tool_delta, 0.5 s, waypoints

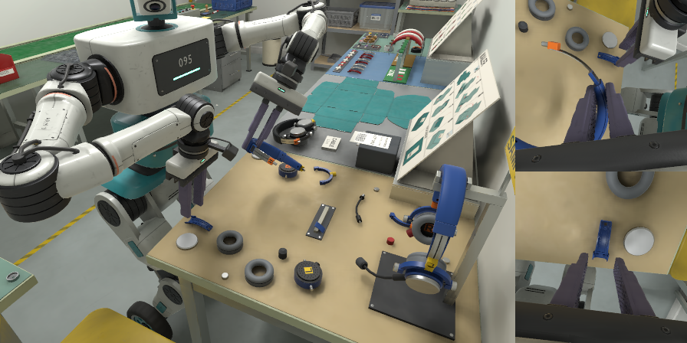R -165 533 638, -15 99 8, -47 0 -88, 39. L -22 415 720, -47 81 -35, -88 -46 12, 15. Base. Camera 592, -1 56 83, 100 1 0

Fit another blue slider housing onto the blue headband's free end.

R500500543501499500500 L500500500500500500485 B500500500
